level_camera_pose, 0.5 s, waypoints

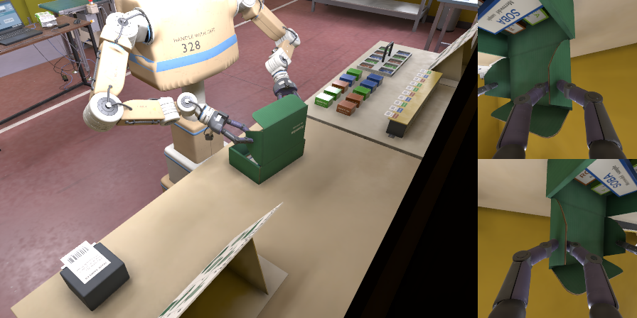R 33 653 889, 87 42 -24, 27 0 96, 0, tips 0 -5 144, 0 9 146. L 200 654 1052, 23 43 -88, 97 -1 25, 0, tips 0 6 145, 0 -9 147. Base. Camera 831, 0 64 77, 100 1 0
R508663472587542476527500596000t500500500i500500500 L550663513523543412597499525000t500500500i500500500 B500500500

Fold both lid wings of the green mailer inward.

R504670480587542474528500596000t500510495i500485493 L542670517524543413596499527000t500490495i500519490
